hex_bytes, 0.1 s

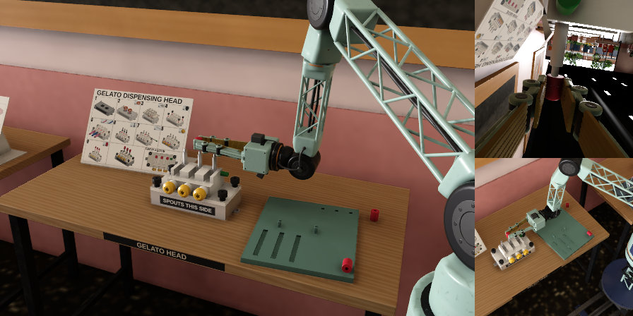R -100 556 1396, -93 -1 37, -37 1 -93, 24. Base. Camera 765, 1 40 92, 100 -2 0

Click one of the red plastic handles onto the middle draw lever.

800800800800800800EB6800800800
